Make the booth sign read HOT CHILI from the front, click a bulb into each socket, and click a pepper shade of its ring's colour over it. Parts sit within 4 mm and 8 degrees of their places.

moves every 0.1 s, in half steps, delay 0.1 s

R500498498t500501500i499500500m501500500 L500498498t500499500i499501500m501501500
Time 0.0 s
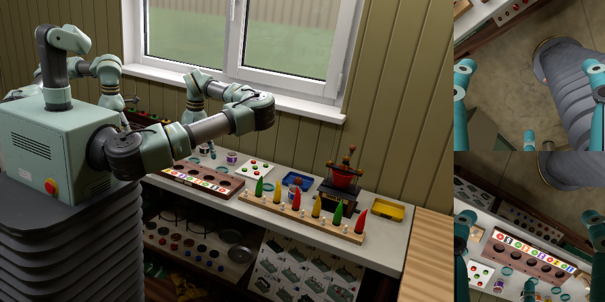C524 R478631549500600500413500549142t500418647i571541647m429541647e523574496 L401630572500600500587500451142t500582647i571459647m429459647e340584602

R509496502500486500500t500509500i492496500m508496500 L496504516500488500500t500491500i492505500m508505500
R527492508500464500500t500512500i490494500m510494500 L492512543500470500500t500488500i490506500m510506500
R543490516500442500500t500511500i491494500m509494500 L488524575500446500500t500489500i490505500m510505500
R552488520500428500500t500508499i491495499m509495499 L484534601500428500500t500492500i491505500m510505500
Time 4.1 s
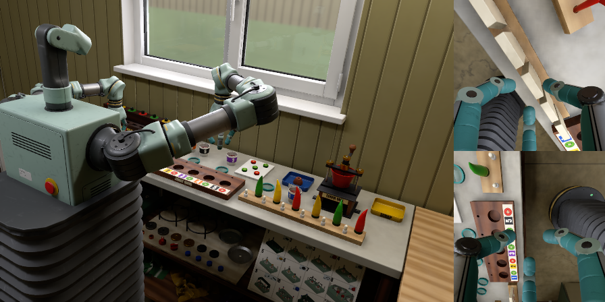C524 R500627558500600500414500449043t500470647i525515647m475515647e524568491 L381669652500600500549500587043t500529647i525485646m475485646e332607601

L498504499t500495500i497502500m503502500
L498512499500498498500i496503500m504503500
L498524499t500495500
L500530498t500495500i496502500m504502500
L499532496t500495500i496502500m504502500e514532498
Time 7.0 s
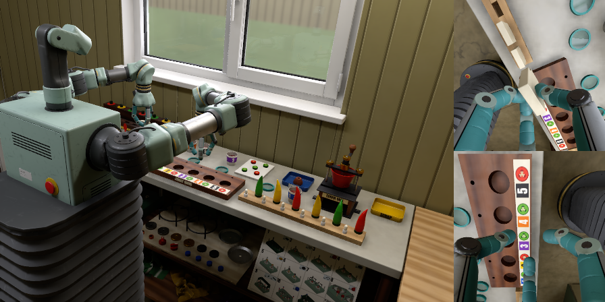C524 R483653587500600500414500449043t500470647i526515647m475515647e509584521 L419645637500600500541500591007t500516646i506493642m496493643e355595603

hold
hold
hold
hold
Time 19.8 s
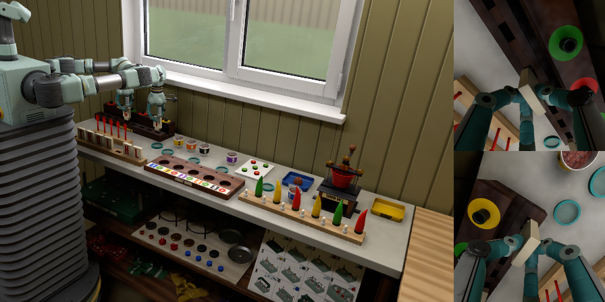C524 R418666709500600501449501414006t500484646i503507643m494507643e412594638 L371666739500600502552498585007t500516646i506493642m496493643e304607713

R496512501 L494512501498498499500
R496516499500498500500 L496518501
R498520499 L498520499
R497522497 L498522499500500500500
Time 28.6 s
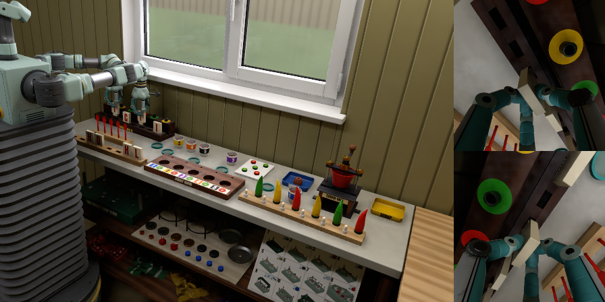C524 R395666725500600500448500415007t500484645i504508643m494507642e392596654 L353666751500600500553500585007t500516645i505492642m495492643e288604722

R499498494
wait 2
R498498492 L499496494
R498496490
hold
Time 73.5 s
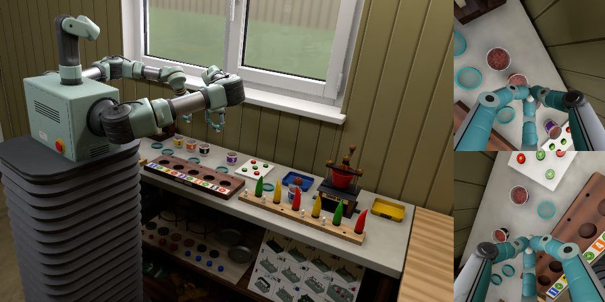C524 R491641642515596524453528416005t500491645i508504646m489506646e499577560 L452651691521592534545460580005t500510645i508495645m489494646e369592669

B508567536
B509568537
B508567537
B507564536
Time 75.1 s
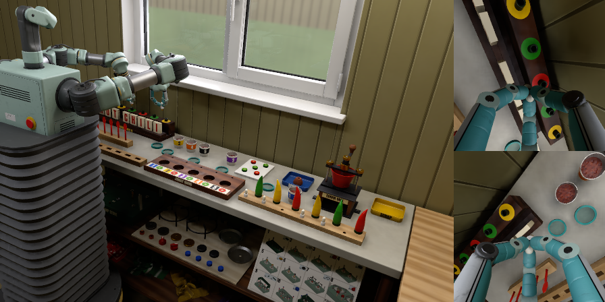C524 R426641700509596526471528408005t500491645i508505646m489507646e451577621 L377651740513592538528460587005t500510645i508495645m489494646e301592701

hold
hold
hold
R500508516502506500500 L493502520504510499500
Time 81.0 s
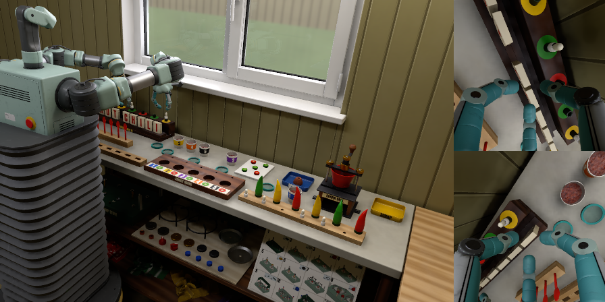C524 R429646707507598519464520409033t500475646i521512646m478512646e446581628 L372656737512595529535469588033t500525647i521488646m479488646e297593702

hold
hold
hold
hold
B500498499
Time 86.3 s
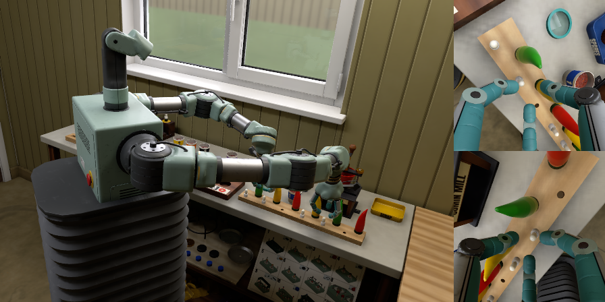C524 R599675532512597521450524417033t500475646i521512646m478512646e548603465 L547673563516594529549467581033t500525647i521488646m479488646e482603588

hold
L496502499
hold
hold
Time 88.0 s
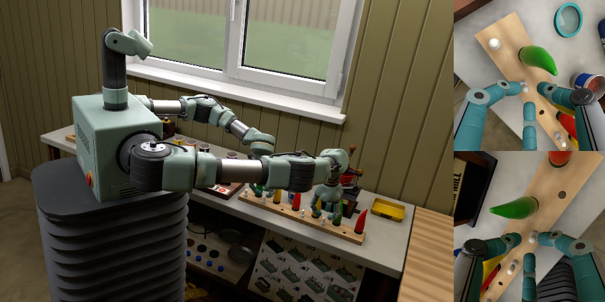C524 R599679532512597521451525416024t500480646i518510646m482510646e548605466 L547679563517595528548468582023t500519647i517490646m483490646e481607588

R494534500t500504500i496498500m504498500 L496534499t500495500i496502500m504502500
R496522499t500504500i496498500m504498500 L496522499t500495500i496503500m504502500
Rt500504500m504498500 L496510501t500495500i496503500m504502500
Rt500504500i496498500m504498500 L498504500t500495500i496503500m504502500
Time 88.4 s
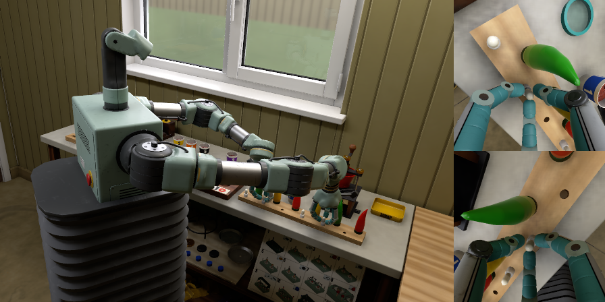C524 R599684532512597521451524416014t500485646i514508646m487508647e548608467 L547683563516595528548468581012t500512647i513493647m487492646e481610587

R496498499t500504500i496498500m504497500 Lt500495500i496502500m504502500
R496498499t500504500m504497500 Lt500499500i499500500m501500500
R496494499t500501500i499500500m501499500 L496496499t500491494i489506493m511506493
R496472499t500508495i489494493m511493493 L496468501t500483489i479512485m521512485
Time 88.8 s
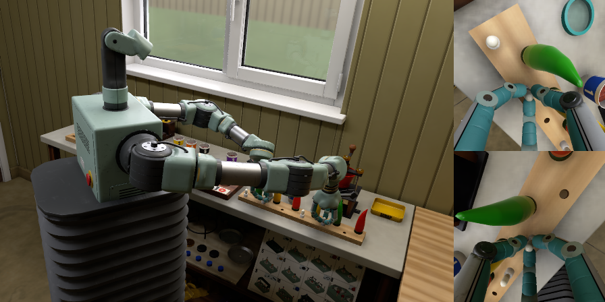C524 R599684532512597521451525416009t500488647i511507647m489506647e548608467 L547684563517595528548467581009t500511647i511494647m488493647e481610587

R496444499t500517490i479488485m521488484 L496434501t500478485i473516478m527516479
R496408501t500522486i473484478m528484477 L499390502t500479487
R494382501i474485480m526485479 L497364503i474514480
R485370508501506498500t500520487 L494350510501504498500t500481488
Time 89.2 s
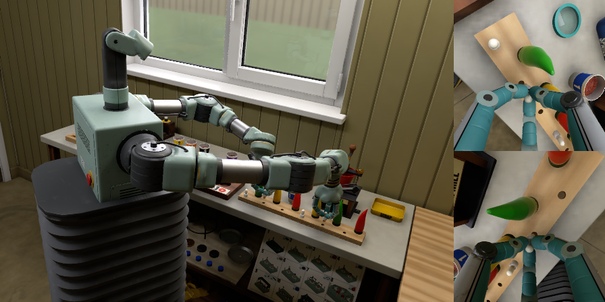C524 R599673532512597521451525417005t500490645i510506645m491505646e548601465 L547671563517595528548467581005t500508645i510495645m489494646e481602588

R477374514501516498500 L493354522501508498500
R465400523503526497500 L489388554505522495500
R455430534505536495500 L487430588506534492500
R449458542505542495500 L486468615510544491500
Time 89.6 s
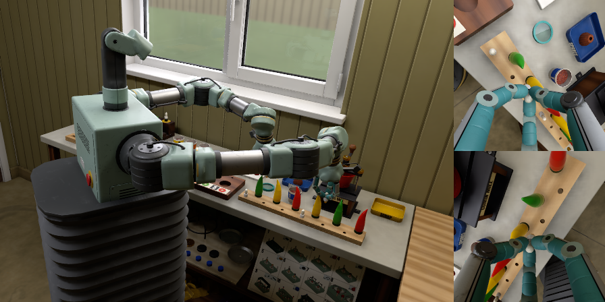C524 R595656535517596521442527423005t500490645i510506645m491505646e549591463 L546652569522594528554465576005t500508645i510495645m489494646e477589595

R448472546507544494500 L485488628510548489500
R446478547507546494500 L485496630512550489500
R447480542507546494500 L484500626512550489500
R448482540507544494500 L486500615510546489500
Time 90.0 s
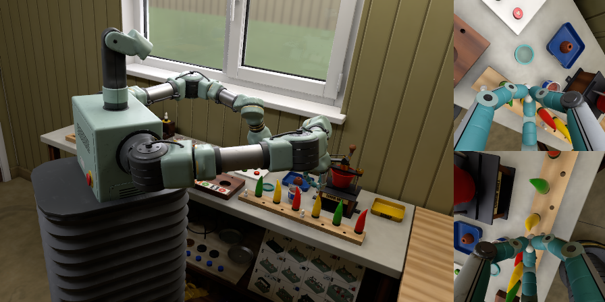C524 R588653542525595519426531440005t500490645i510506645m491505646e548587465 L545651589534590526570457558005t500508645i510495645m489494646e464589609

R452482537505540495500 L486500600510540489500
R465488525503528497500 L491500568506528492500
R479492514 L493500537i473513480m527515479
hold
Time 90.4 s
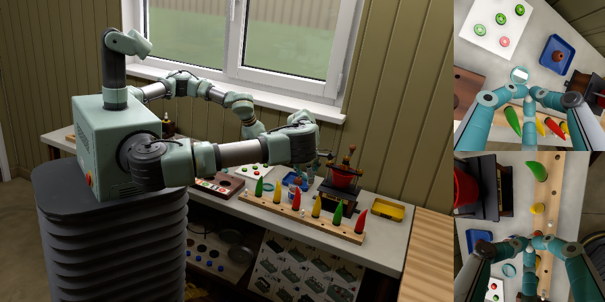C524 R582651547530594516418534454005t500490645i510506645m491505646e547585469 L543651603542588522577452542005t500508645i510495645m489494646e454592617

Rt500519488m526486479
hold
hold
hold
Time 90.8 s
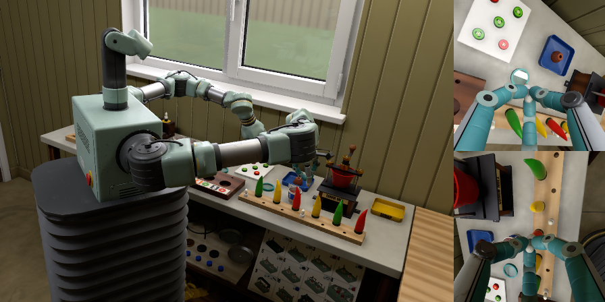C524 R582651547530594516417534455005t500490645i510506645m491505645e547585469 L544651603543588522577452542005t500508645i510495645m489494646e454592618

hold
R500498498
hold
R501498496
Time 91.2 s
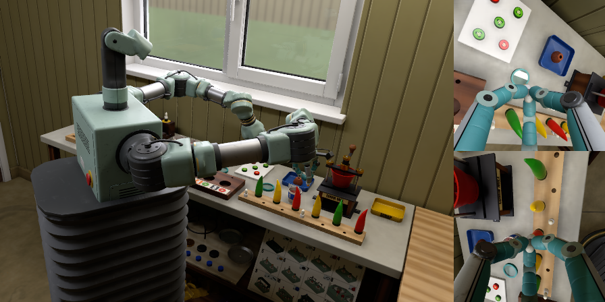C524 R582651547530594516418534455005t500490645i510506645m491505645e547585469 L543651603543588522577452542005t500508645i510495645m489494646e454592618

hold
hold
hold
hold
B500501501
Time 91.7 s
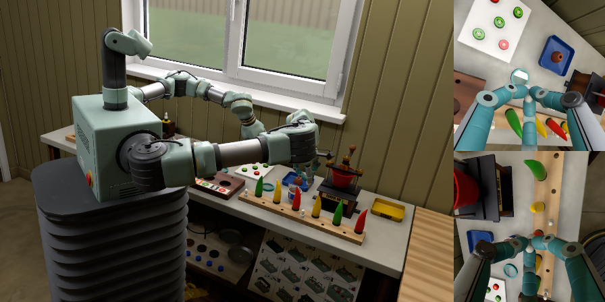C524 R582651547530594517418534455005t500490645i510506645m491505645e547585469 L543651603543588522577452542005t500508645i510495645m489494646e454592618

Li473512480 B500506502
B499512505
B498519508
R491496506500500498500 B497526512
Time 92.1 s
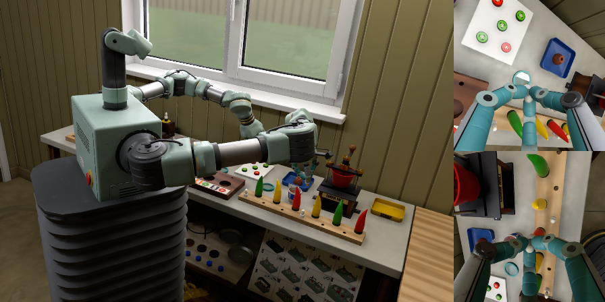C524 R580651552529594517418534454005t500490645i510506645m491505645e545585474 L540651607542588523577452543005t500508645i510494645m489494646e450592621

Rm527487479 B497533515
B497538517
Lt500482489m528514478 B496544520
B495549522
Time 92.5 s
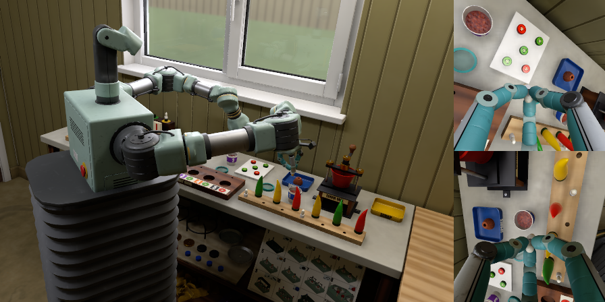C524 R569651569529594518420535451005t500490645i510506645m491506645e539585487 L527651622541588525575452546005t500508645i510494645m489494646e439592631

B494554524
L494496501 B494558526
B494562529
B493566530
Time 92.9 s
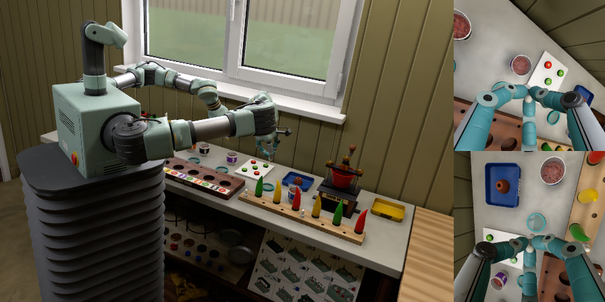C524 R549651597528594520424535445005t500490645i510506645m491506645e526585511 L504651647539588528571452551005t500508645i510494645m490494645e417592649

B493569531
B492571532
B492573533
B492574534
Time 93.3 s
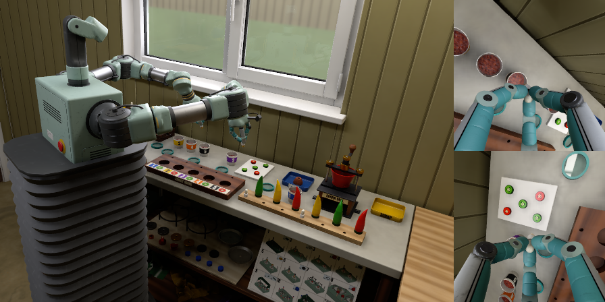C524 R518651635526594523430535438005t500490645i510506645m491506645e501585551 L468652680536588531566452558005t500508645i510494645m490494645e377592675

B492574534
B492574534
B492574533
B492572532
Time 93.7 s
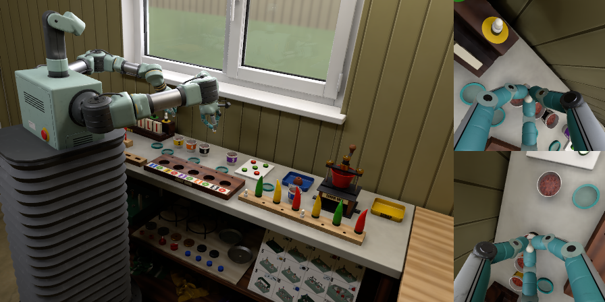C524 R484651667524594525436535431005t500490645i510506645m491506645e476585582 L430651708533588535560452564005t500508645i510494645m490494645e340592694

B492570532
B493567531
Li472512479 B494564529
B494561527
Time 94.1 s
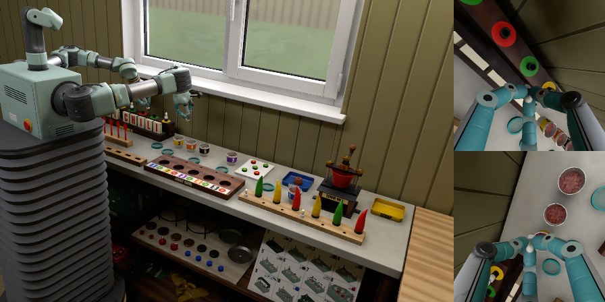C524 R451651694522594527442535426005t500490645i510506645m491506645e450585608 L394651730530588537554452569005t500508645i510494645m490494645e306592708

B494557525
B495552524
B496546521
B496541519
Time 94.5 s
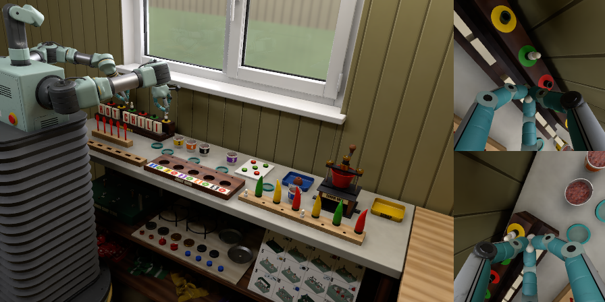C524 R424651713520594529448535422005t500490645i510506645m491506645e429585628 L364651745528588539549452573005t500508645i510494645m490494645e278592717

B496535516
B497529513
B498523510
B499516507
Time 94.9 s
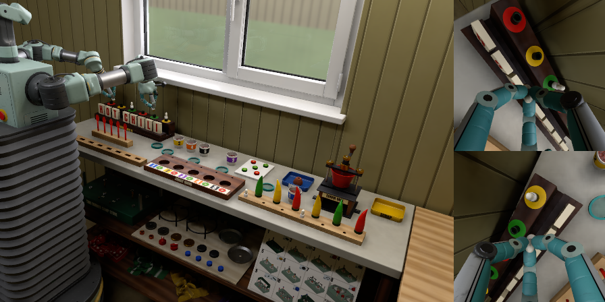C524 R409651722519594529450535420005t500490645i510506645m491506645e418585636 L348651752526588540547452574005t500508645i510494645m490494645e265592720

B499509505
hold
hold
hold
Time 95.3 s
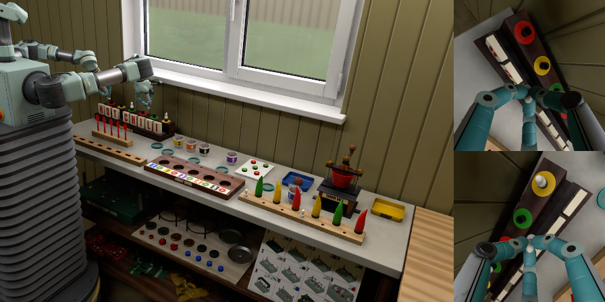C524 R404651725518594529451535420005t500490645i510506645m491506645e413585640 L343651754526588541546452575005t500508645i510494645m490494645e259592722

Rt501518489i473485479
hold
hold
hold
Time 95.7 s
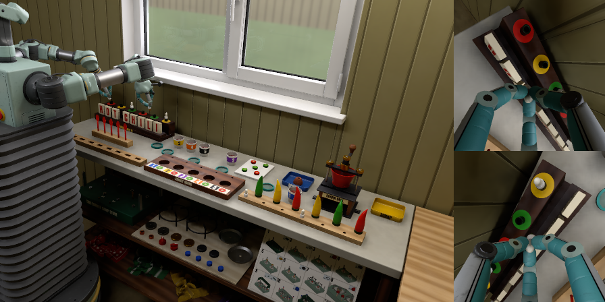C524 R405651725518594530451535420005t500490645i510506645m491506645e413585640 L344651754526588541546452575005t500508645i510494645m490494645e259592722

hold
hold
R510506522502500500500 L516500514502500500500
R520518545503502497500 L532504535504500499500
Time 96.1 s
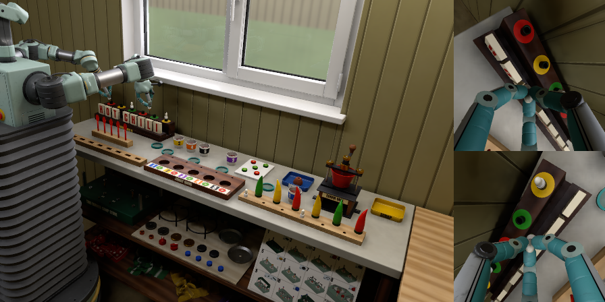C524 R405651725518594530451535420005t500490645i510506645m491506645e413585640 L344651754526588541546452575005t500508645i510494645m490494645e259592722

R525534558502502500500 L555510560505500497500t500483490i472511479m529515477
R522544554500502500500 L567516576507502496500
R515534535499502502500 L561526569
R508520516 L546532552
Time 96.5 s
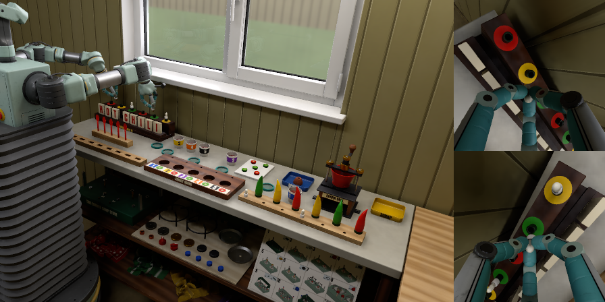C524 R409657734518594530450535420005t500490645i510506645m491506645e407591647 L353654765527586543546449573005t500508645i509494645m490494645e269596720

R503504503 L525526527502500500500
hold
L500502502500500500500
L498500499
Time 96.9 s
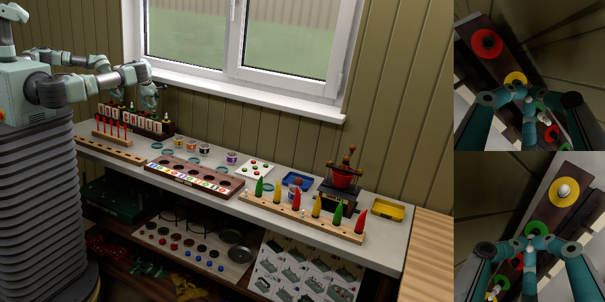C524 R409658735518594530450535421005t500490645i510506645m491506645e406592647 L356658769527586543546449573005t500508645i509494645m490494645e274598720

hold
hold
hold
hold
L501496496
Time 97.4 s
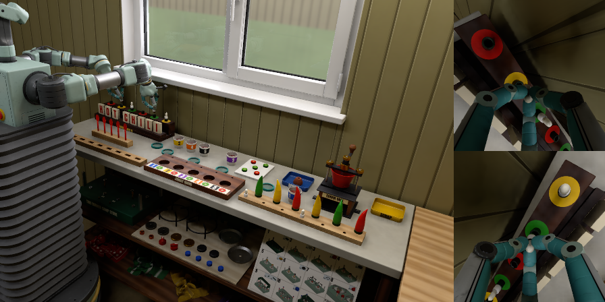C524 R409658735518594529450535421005t500490645i510506645m491506645e406592648 L356658769527586543546449573005t500508645i509494645m490494645e274599719

L501494496
hold
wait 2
R497498497t501522486i469483474m531484474 L495502495497500503500t500479487i468514474m533517471
R497500497498500500500t501528480i463479464m537481464 L494506493491500506500t500473481i463518464m538520461
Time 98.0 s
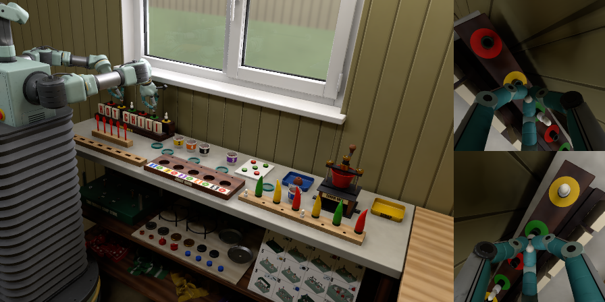C524 R409658735518594529450535421005t500490645i510506645m491506645e406592647 L357658769527586543546449573005t500508645i509494645m490494645e274599719

R498506499496500501500t501529479i463479462m537480462 L495510495489500507500t500472480i462519462m539521459
R500512498494500501500t501529479 L497514497489500507500
R502516501487500505500t501529479m537480462 L499516502487500507500m539521459
R503520505482500511500t501529479 L501520504484500510500i461519462
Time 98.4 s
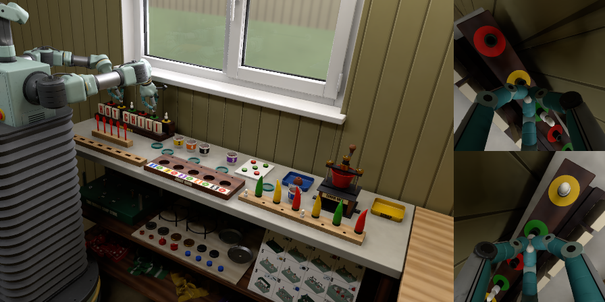C524 R409659735517595527450532420004t500491645i510506645m492506645e404593649 L356660768524589539547455576004t500507645i509494645m490494645e277599719

R503524505480500511500t501528479 L504522507479500514500
R501530504484500510500t501528479 L504528509475500517500
R500532500 L505532505481500513500
R499536496 L503538497
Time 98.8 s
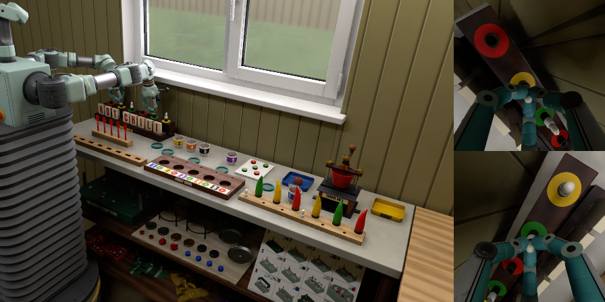C524 R410663737512598518448522417004t500491645i510506645m492506645e395597656 L356663770517594528550467580004t500508645i509495645m490494645e288600715

R499546494 L500548494
R499554496t500530477i463479464m536479463 L501556496t500470476i463520464m537521464
R500554498 L499558496
hold
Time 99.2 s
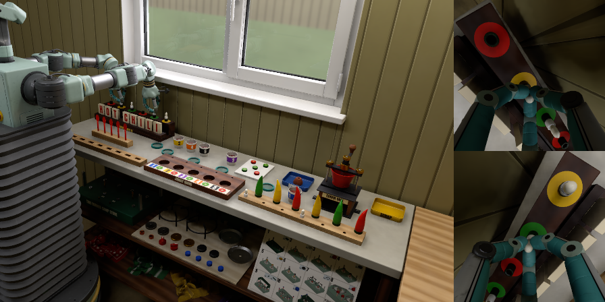C524 R410664736512598518448522417005t500489645i510504644m492504644e393599657 L356664769516595526551469581004t500509646i509497644m490496644e291601713

Lt500467475i464517467m537518466
R500552500
hold
hold
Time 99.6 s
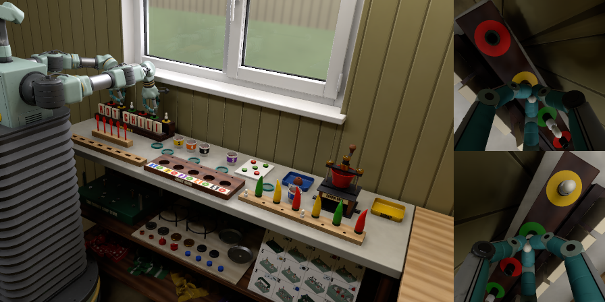C524 R409664736512597519448522417005t500488646i510502643m492503643e392600657 L356664769517595526550469580005t500512646i509500642m490498643e292602713

hold
R502556501495500503500 L501556506491500504500
R503560503493500504500 L502558508487500505500
R503562505491500504500 L502560510483500506500
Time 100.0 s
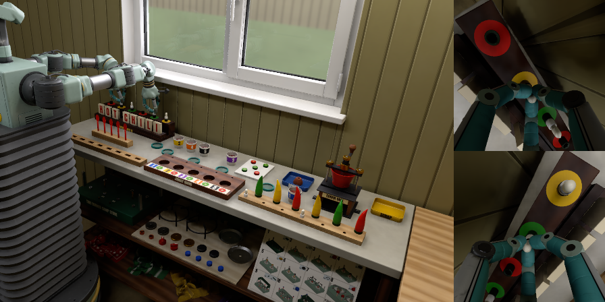C524 R409664736512598518448522417005t500487646i510502643m492502643e391600658 L356664769517595524550470581005t500512646i509500642m490498643e294603712

R503564503491500504500 L502562508485500506500
Rt500534475i463482466m535482466 Le572534451
R503564503
hold
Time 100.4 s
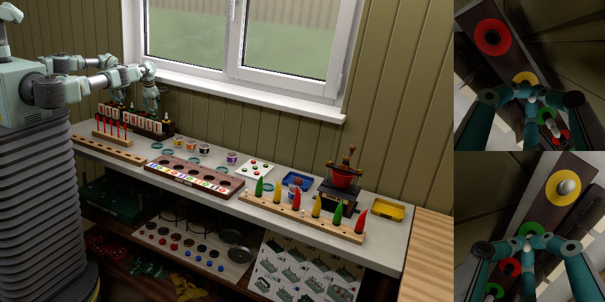C524 R409664736511598516448520417005t500487646i510502643m492502643e385602661 L356664769517597519550475583005t500512646i510501642m490498643e305604705

hold
hold
hold
R500550502t500519490i479490486m520490486 L502546501499500504500t500480489i479508487m521510487
R500536500497500503500t500501500i499500500m501500500 L500532500t500499500i499500501m501500501
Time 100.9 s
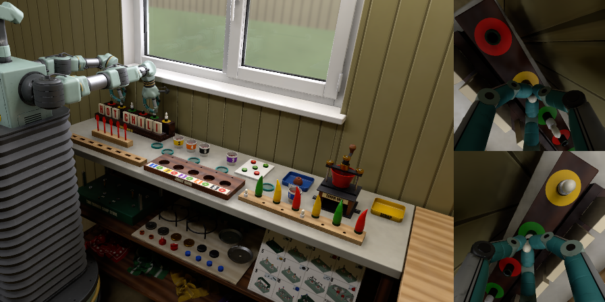C524 R410664736511598516448520417005t500487646i510502643m492502643e385602661 L356665769517597519550475583006t500513647i510502642m490499642e305604705

R500520500498500500500t500499500i501501501m499501501 L500516498502500501500t500501499i500498501m499498501
R500502500t500499499i501503501m498503501 L500500498504500499500t500501499i502497502m498497501
R499486496502500500500t500498499i502502501m496503501 L500488494t500502499i505496504m498497500
R499484494t500492500i507506502m490506502 L500486492t500508499i510491505m493494501
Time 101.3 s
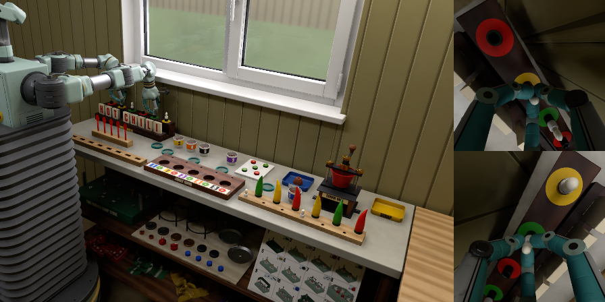C524 R409665736511598515448519417010t500484646i513503643m491503643e391599658 L356665770516597520550474583010t500516647i509502640m487498643e293602712

R499480490507500496500t500491500i510509503m487509503 L498484492507500496500t500510500i515487507m490490503
R499470488516500490500i510509503m490507503 L495480489518500489500t500507500i514486505m492492503
R498460482523498484500i504505502m495505502 L491472488529500482500i505493502m497495502
R497454474527496483500 L493470481535500477500
